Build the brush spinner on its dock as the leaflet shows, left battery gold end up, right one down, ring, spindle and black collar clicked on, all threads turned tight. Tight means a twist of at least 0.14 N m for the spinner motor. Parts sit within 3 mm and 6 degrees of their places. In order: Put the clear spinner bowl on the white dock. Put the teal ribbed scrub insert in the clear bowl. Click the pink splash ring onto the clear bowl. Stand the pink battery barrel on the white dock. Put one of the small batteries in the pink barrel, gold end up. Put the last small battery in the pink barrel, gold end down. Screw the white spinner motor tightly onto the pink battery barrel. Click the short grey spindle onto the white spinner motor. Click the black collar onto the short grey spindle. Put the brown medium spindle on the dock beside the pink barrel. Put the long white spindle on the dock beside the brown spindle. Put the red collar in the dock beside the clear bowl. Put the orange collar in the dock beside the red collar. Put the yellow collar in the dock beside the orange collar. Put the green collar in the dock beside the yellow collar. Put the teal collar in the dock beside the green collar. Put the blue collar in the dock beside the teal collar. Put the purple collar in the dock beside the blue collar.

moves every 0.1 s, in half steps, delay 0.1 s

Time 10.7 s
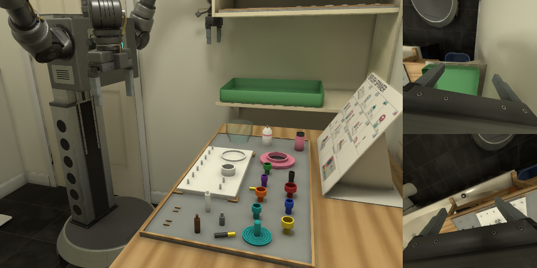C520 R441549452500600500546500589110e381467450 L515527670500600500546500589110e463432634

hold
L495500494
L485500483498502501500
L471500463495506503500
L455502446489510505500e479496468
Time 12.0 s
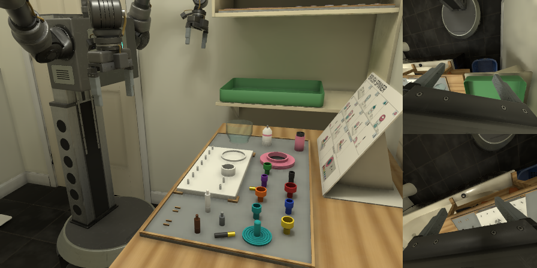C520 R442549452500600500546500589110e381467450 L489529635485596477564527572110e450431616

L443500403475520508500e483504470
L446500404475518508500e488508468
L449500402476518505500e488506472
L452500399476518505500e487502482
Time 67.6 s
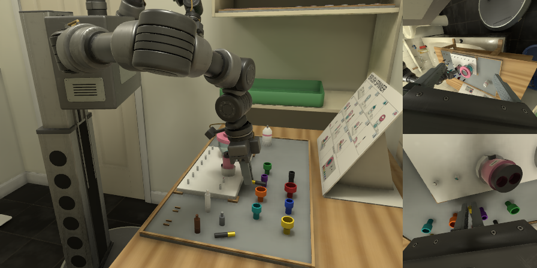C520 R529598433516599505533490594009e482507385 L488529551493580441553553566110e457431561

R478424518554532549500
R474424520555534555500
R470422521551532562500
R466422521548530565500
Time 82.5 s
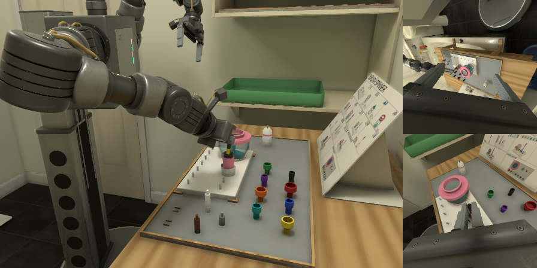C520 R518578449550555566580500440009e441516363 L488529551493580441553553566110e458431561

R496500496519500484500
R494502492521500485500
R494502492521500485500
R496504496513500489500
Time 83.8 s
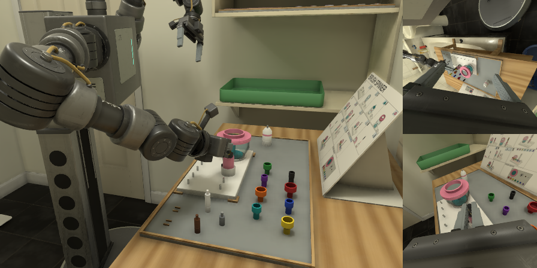C520 R517583448556538574580500440009e437521363 L488529551493580441553553566110e458431561

R499516503
R500506500500500500508
hold
hold
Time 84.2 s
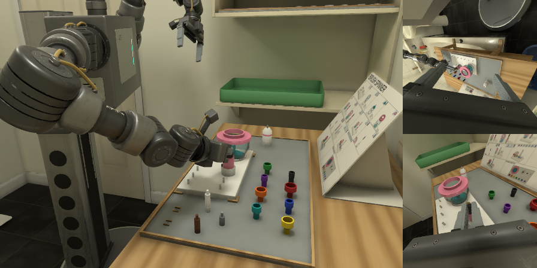C520 R517585448556538574580500440017e439522363 L488529551493580441553553566110e458431561

hold
hold
hold
hold
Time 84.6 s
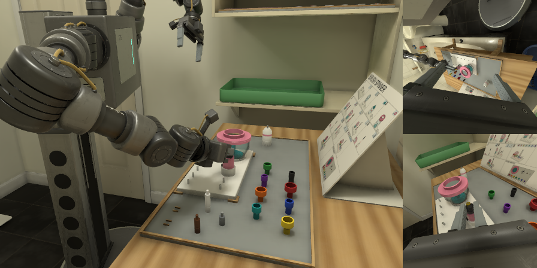C520 R517585448556538574580500440017e438522363 L488529551493580441553553566110e458431561

hold
hold
hold
hold
hold
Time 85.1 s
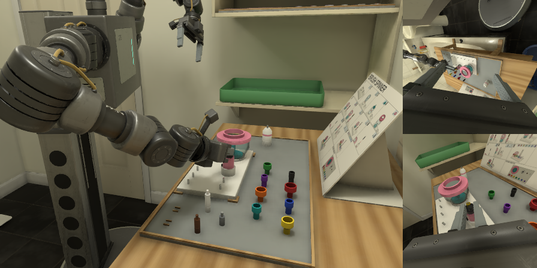C520 R517585448556538574580500440017e438522363 L488529551493580441553553566110e458431561

hold
R500498500
R500488500499500498500
R502476504495498498500
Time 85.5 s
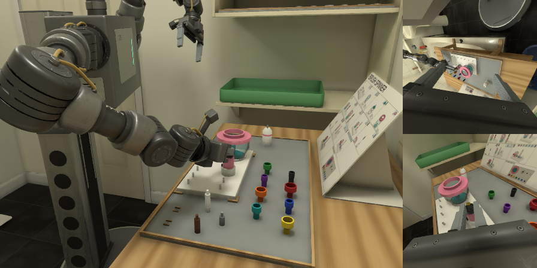C520 R517585448556538574580500440017e438522363 L488529551493580441553553566110e458431561

R512464519485494496500
R523460538473490496537
R541464564457482495500
R554472585445476494500
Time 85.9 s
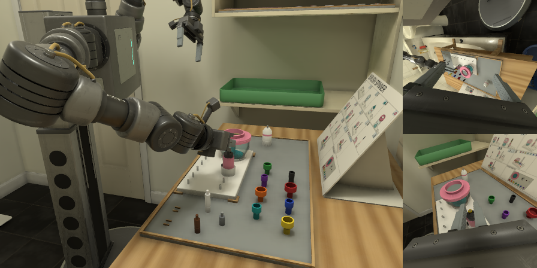C520 R520578452554545571582490444019e445518364 L487529551493580441553553566110e458431561

R562478597437468494500
R563484598432462494500
R560488593431458496500
R558494589433454500500
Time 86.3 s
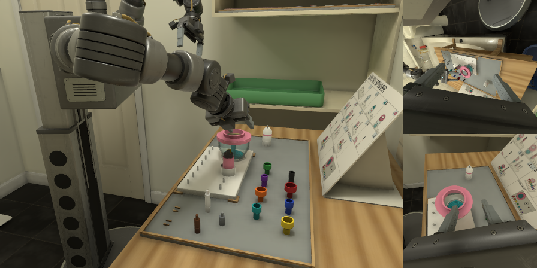C520 R532574471542571557591468474054e478502383 L488529551493580441553553566110e457431561

R556502590435450504500
R556510590438448506500e616416701
R557518592441444512500e596438716
R559522591445444514500e574462725
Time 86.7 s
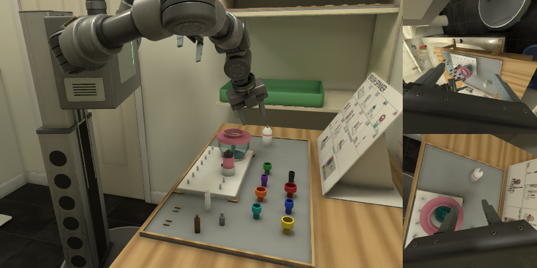C520 R543575488524591533593468520054e501486420 L488529551493580441553553566110e457431561

R557526592453446517500e553490728
R553528588459452516500
R542528571470460515500
R530526552479470511500
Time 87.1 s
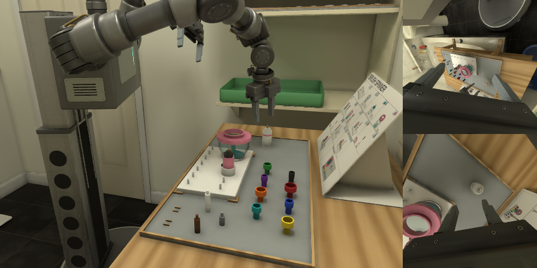C520 R554580506506600508581491558054e508487463 L488529551493580441553553566110e457432561

R519528529487482506500
R508528512493490504500
R503522501
R502516499
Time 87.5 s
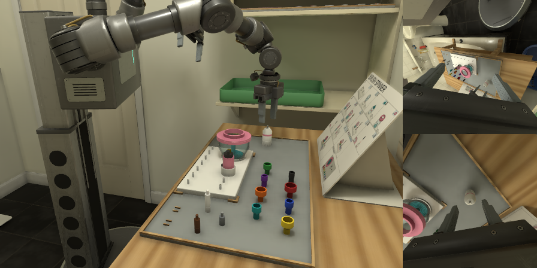C520 R557585511500600500573500568054e508493476 L488529551493580441553553566110e457431561

hold
hold
hold
hold
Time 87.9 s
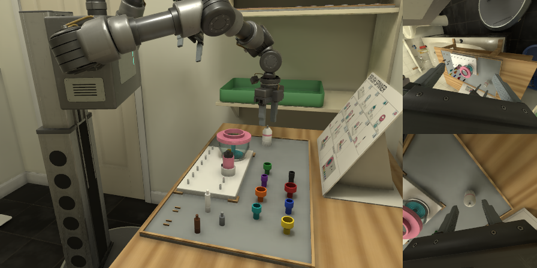C520 R557587511500600500573500568054e508494476 L488529551493580441553553566110e457431561

hold
R500516500
R500534500
R499548498
R500548500
R500540500
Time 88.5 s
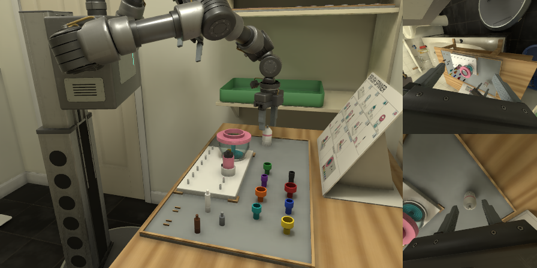C520 R557593511500600500573500568054e509499476 L488529551493580441553553566110e457431561

R498530501
R500522500
R500518500
hold
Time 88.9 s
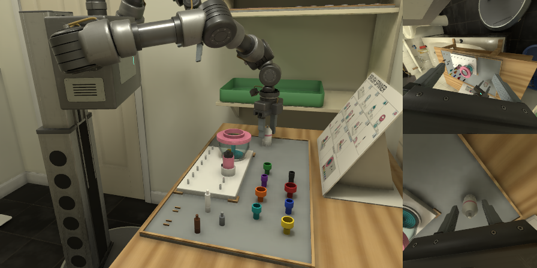C520 R557599511500600500573500568054e510503477 L488529551493580441553553566110e457431561

R500504500
hold
R498500501500500500470
hold
hold
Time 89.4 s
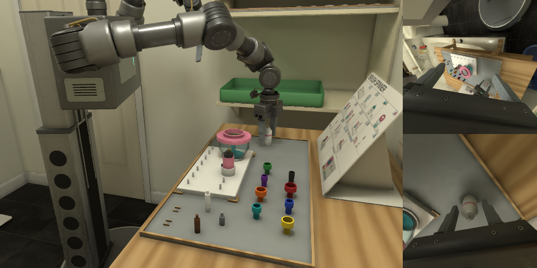C520 R557600511500600500573500568054e510503477 L488529551493580441553553566110e457431561

hold
hold
hold
hold
hold
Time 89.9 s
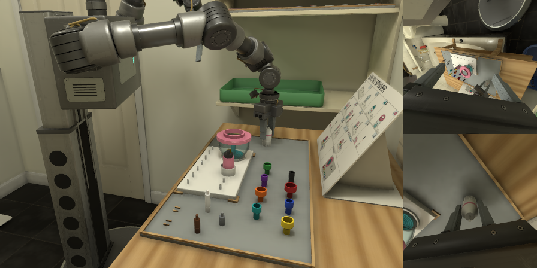C520 R557600511500600500573500568032e510503477 L488529551493580441553553566110e457431561

hold
hold
hold
R499500498500500500490
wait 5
R500488500
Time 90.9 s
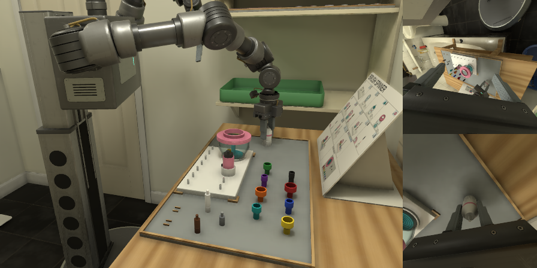C520 R557600511500600500573500568031e510503477 L488529551493580441553553566110e457431561

R499472498
R495448489499498498500
R483432475499496498500
R469424451500494496500
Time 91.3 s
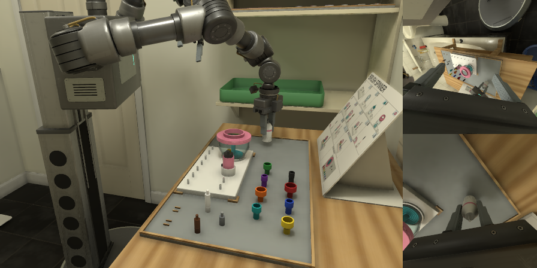C520 R556592509501600499573500569031e509495473 L488529551493580441553554566110e457431561

R455424428500494496500
R444428410497492495500
R435436401497492495500
R431444394497490495500
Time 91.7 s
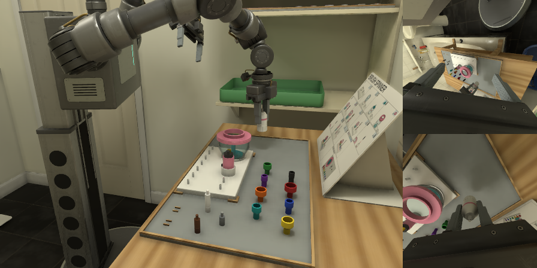C520 R546578493506600498569497572031e505478452 L488529551493580441553554566110e457431561

R429454393497490495500
R428466386496490496500
R425478385496492496500e453482374
R428488386496492496500e453498374
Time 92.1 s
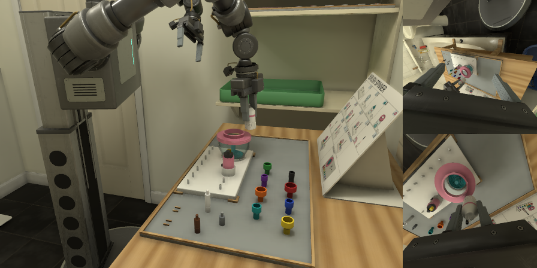C520 R532570472510599497564496577031e497470428 L488529551493580441553554566110e457431561

R432496395498494496500
R446506413498494496500e460518406
R460514437497496499500e473528428
R478520464497498499500
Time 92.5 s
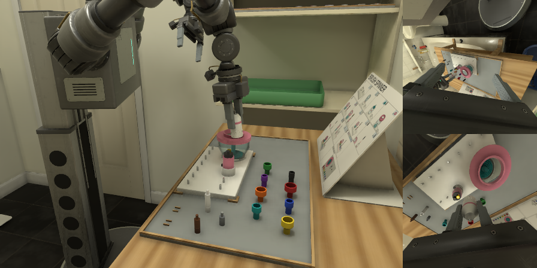C520 R521571454513599497560495579031e489473408 L487529551493580441553553566110e458431561

R489524483
R496522496
R499516498
hold
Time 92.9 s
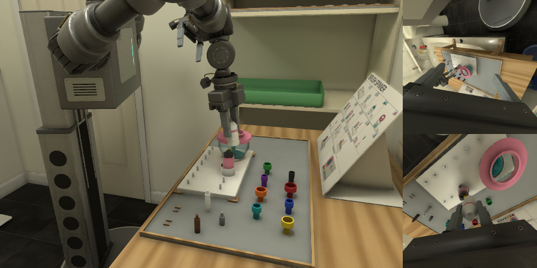C520 R520575452513599496560495580031e489476406 L488529551493580441553553566110e458431561

hold
hold
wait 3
R486500494
R474502488
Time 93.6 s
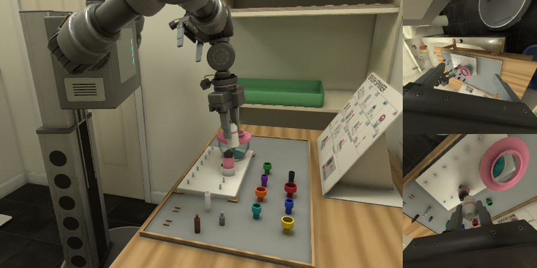C520 R520575452513599496560495580031e489476406 L488529551493580441553553566110e458431561

R474506488
R486510494e498516487
R495512498e504524491
R500512500e507524492
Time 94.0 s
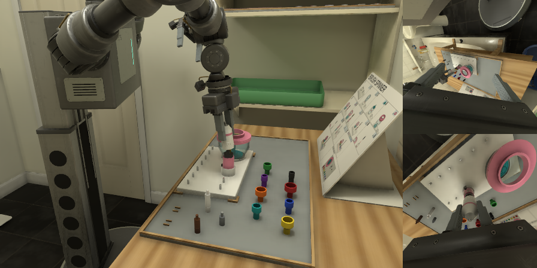C520 R516577450513599496560495580031e488479403 L487529551493580441553553566110e457432561

R500510500e506518495
R500510500
R499510498
R500510500
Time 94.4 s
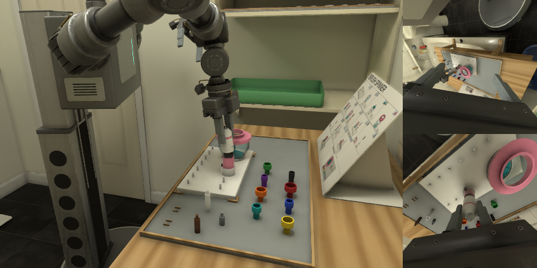C520 R516579450513599496560495580031e489482402 L488529551493580441553553566110e458431561

R502506499
R504502500
R504500500501500502500
R504500498501498506500
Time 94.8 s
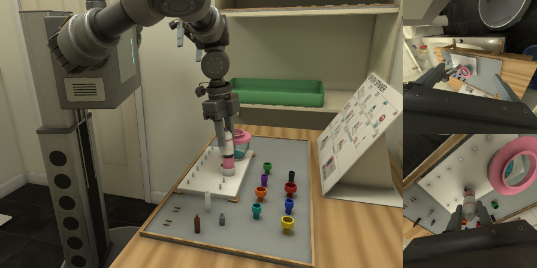C520 R517580450513599496561495579031e489482402 L488529551493580441553553566110e458431561

R504500498503498510500
R504502498504500513500
R503504501505502515500
R503504501505500515500
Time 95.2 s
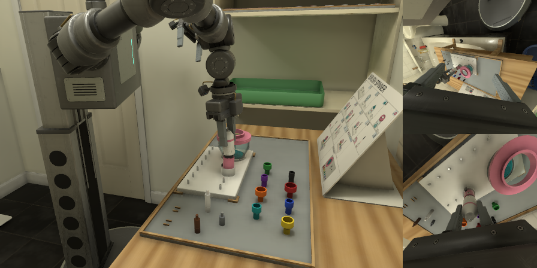C520 R517580449506600498560498580031e490484402 L488529551493580441553553566110e458431561

hold
R502502499
R500502500500500500500
hold
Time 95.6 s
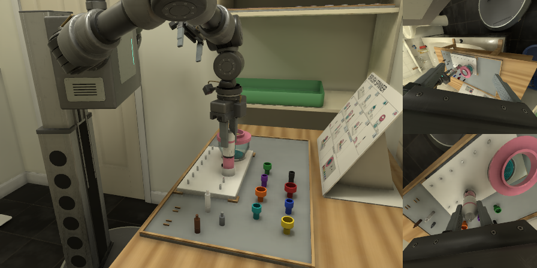C520 R517581449500600500560500580031e490484402 L488529551493580441553553566110e458431561

hold
hold
R500502500500528500500
R500502500500560500500
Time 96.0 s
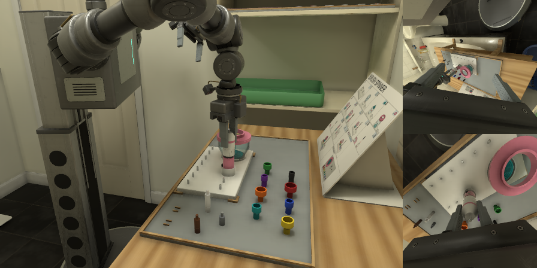C520 R517581449500600500564500577031e490484402 L488529551493580441553553566110e458431561

R500502500500594500500e501506497
R500502500500612500500
R500502500500622500500
R500502500502624499500e499510494
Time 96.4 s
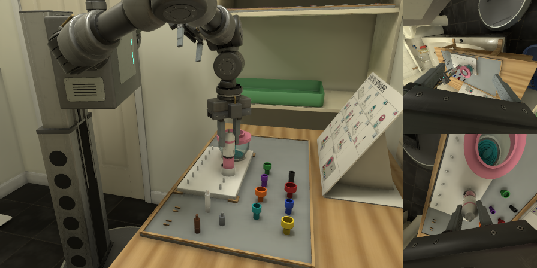C520 R517581449500600500599500517031e490486401 L488529551493580441553553566110e458431561

R500502500502624499500
R500502500500624500500
R500502500500626500500e502508499
R500502500500626500500
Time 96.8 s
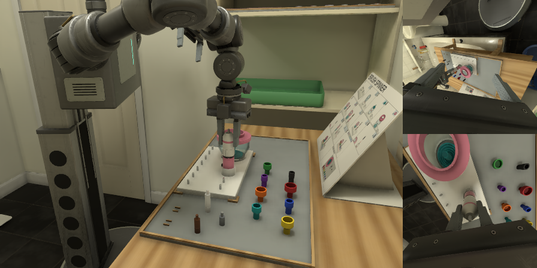C520 R517581449500600500578500438031e490488401 L488529551493580441553553566110e458431561

R500502500502626499500
R500502500502626499500
R500502500502624499500e499504498
R500502500500624500500
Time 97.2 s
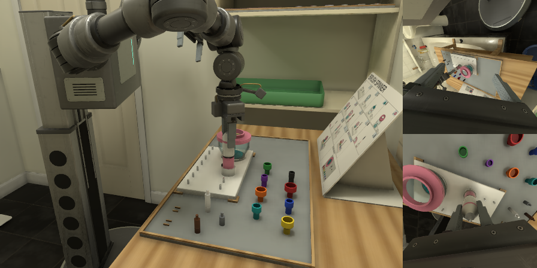C520 R517581449500600500505500400031e490489400 L488529551493580441553553566110e458431561

R501502502500626500500
R501502502500626500500
R500502500502626499500e499494503
R500502500502624499500
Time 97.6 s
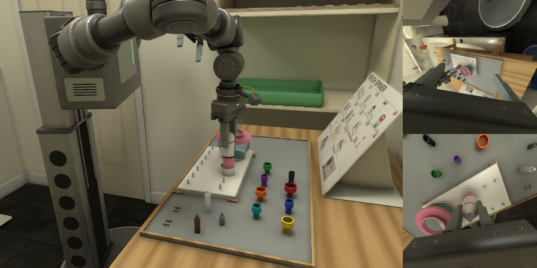C520 R517581449500600500429500430031e491490399 L488529551493580441553553566110e457431561

R500502500500624500500e500492504
R501502502500626500500
R501502502500626500500
R501502502500626500500e501508497
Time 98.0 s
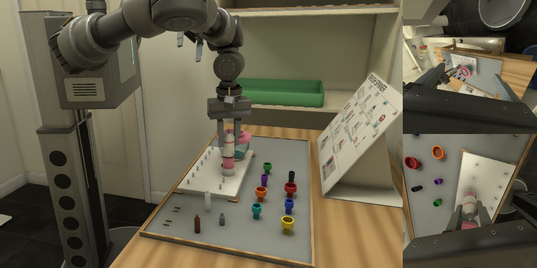C520 R517581449500600500400500507031e491490400 L488529551493580441553553566110e457431561

R500502500502624499500
R501502502502626499500e500500500
R501502502500626500500e500488504
R501500502500622500500
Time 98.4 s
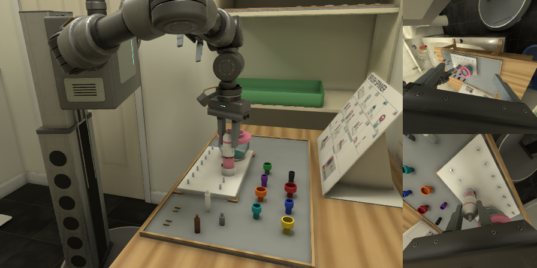C520 R517581449500600500439500579031e491489400 L488529551493580441553553566110e457431561

R501500502500604500500e500498500
R501502502502584499500
R500502500502550499500
hold
